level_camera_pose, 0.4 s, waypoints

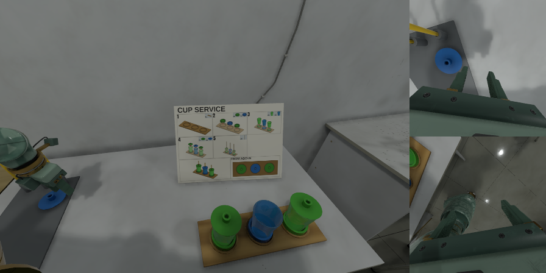R 398 305 -45, 1 100 0, 87 -1 -49, 102. L -458 450 314, 5 99 11, 97 -2 -24, 45. Base. Head 27 37. Camera 541, 0 60 80, 100 0 0
R600576239501600500587499451102 L386613328505599511597498476045 B500500500 E500500

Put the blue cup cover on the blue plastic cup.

L365618331505599513598498478045
